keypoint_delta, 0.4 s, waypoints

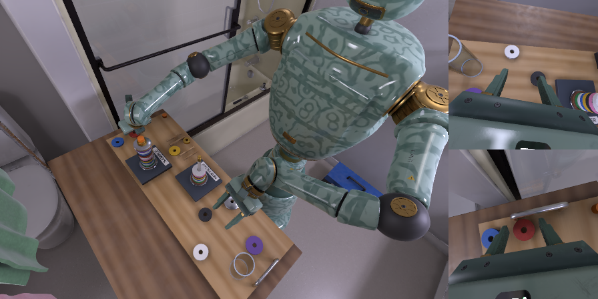R -310 716 610, -35 85 39, 75 0 66, 62. L 67 657 230, -56 74 -38, -54 2 84, 62. Base. Camera 1597, 9 80 59, 99 -11 0

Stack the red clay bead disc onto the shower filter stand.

R499512500500501501500501501 L500500500 B500500500
